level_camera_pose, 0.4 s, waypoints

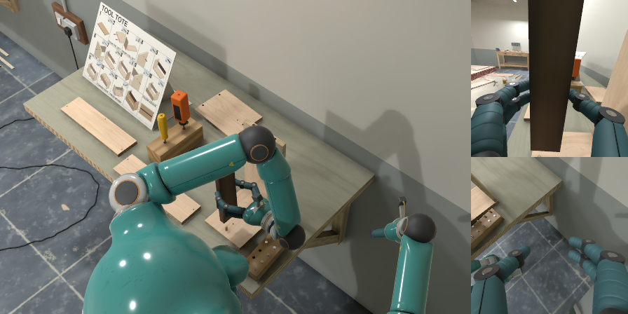R 369 1390 931, -5 85 53, 100 1 9, 60, tips 0 -39 146, 12 38 147, -12 38 147. L -61 1402 1089, -72 2 69, 69 -1 72, 53, tips 0 35 145, 12 -35 146, -12 -35 146. Base. Camera 1605, -2 76 65, 100 3 0
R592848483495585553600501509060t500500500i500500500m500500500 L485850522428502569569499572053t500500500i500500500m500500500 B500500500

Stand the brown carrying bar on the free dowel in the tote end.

L485855522428499569569499572039t500461485i500532491m500532490
